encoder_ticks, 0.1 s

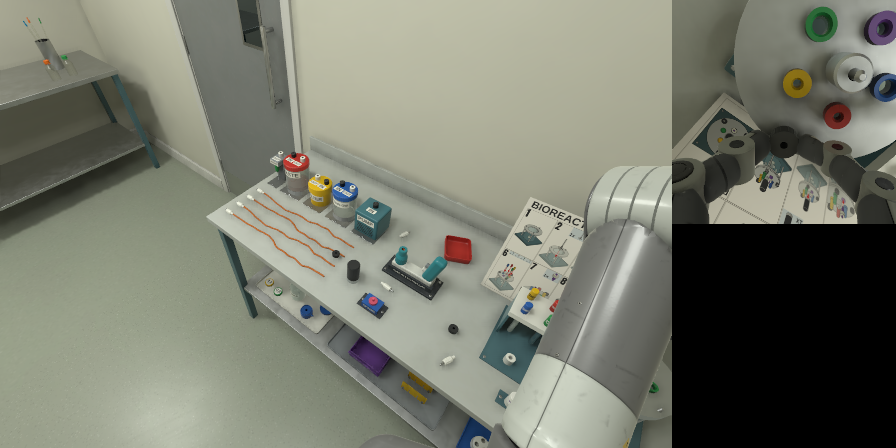R joints 9 48 -45 90 19 69 173, 528 -380 173, 0 1 -100, -23 97 1, 20, tips 0 -23 175, 30 126 155, 0 20 177, -30 126 156. Torso joints 788. Base. Camera 18 179 879, 67 20 -72, 28 -96 0
2153,2596,1541,3069,2265,2836,4013,20,0,-23,175,30,126,155,0,20,177,-30,126,156,788,0,0,2048

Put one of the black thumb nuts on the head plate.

2138,2600,1519,3073,2278,2842,3941,7,0,-23,175,30,127,155,0,20,177,-30,127,155,786,0,0,2048
